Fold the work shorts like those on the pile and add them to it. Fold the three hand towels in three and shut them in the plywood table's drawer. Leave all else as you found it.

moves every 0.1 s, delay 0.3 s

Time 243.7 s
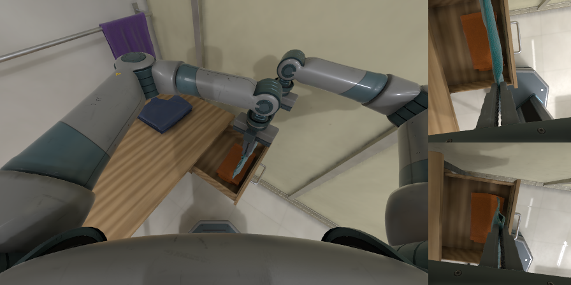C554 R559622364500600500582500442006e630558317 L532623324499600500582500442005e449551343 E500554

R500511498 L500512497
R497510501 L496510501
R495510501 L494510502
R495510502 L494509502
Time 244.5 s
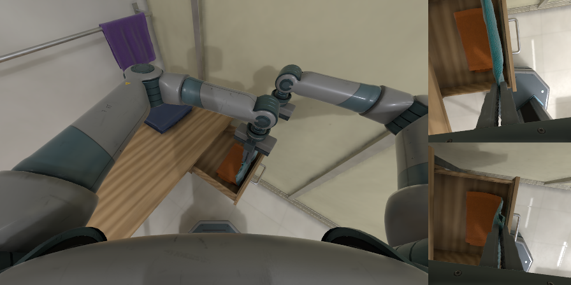C554 R561632362500600500582500442006e631563315 L533632323500600500582500442005e451558343 E500554

R483506510502499501500 L482506510501500502500
R483506510502499501500 L483506510502500502500
R484506510502499502500 L483507510
R482511511502500503500 L482511511502499502500
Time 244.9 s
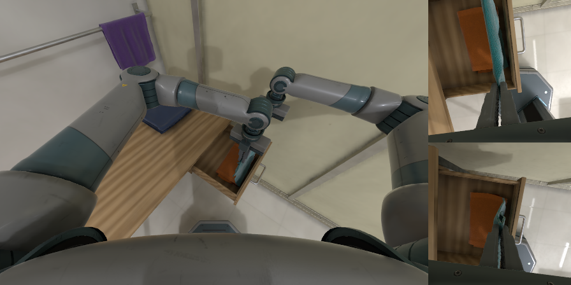C554 R556635365499600501582501442006e628565317 L529635325499600500582501442005e448560343 E500554

R481516513502500503500 L480517512502499503500
R479521514502500503500 L479521513502499503500
R479522514503500503500 L479522514502500503500
R479522514503500503500 L478522514502500503500
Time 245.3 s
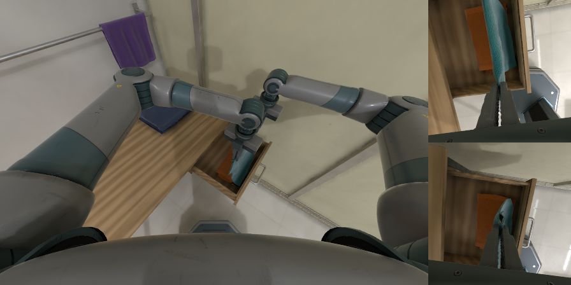C554 R551638369496600502582504443006e624567320 L523639329497600502582504442005e443561343 E500554

R479521513503500503500 L479522514503500503500
R479522513503499503500e483512508 L479522514503500503500
R479522514503499503500 L479522513503500503500e489506499
R479522514503500503500 L479522513502500503500
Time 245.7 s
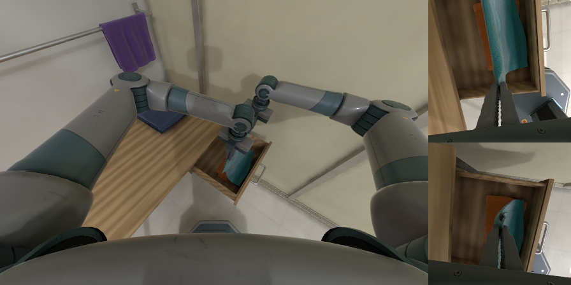C554 R544647374493600504581508443006e619573323 L516647334493600504582508443005e439564342 E500554

R479522514503500503500 L479522514502500503500
R479521514503500503500 L479522514502500503500
R479521514503500503500 L479522514503500503500
R480522514503500503500 L479522513503500503500
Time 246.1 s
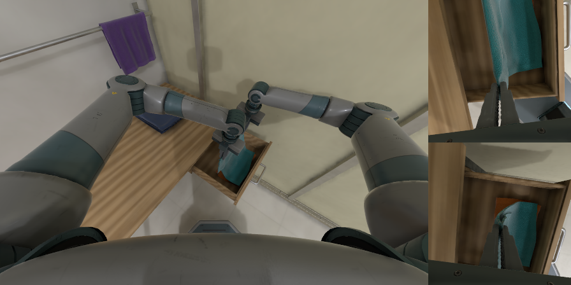C554 R537654379490599507581512443006e613576325 L509654340490599507581512443005e435566342 E500555

R480522513503500503500 L479522513503500503500
R479521514503500503500 L479522513502499503500
R480520513503500503500 L480521513502500503500
R486514509 L486514509502500502500
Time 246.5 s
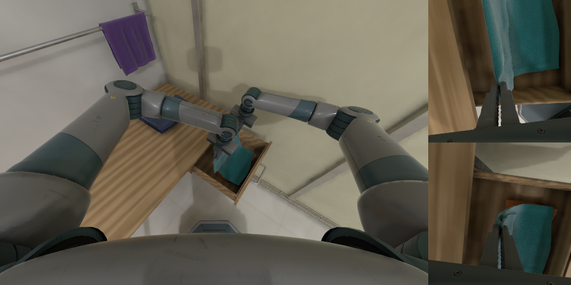C554 R530662384486599509581516443006e607582327 L502662345486599510580517443005e431570341 E500554

hold
R498501500
L499499498
hold
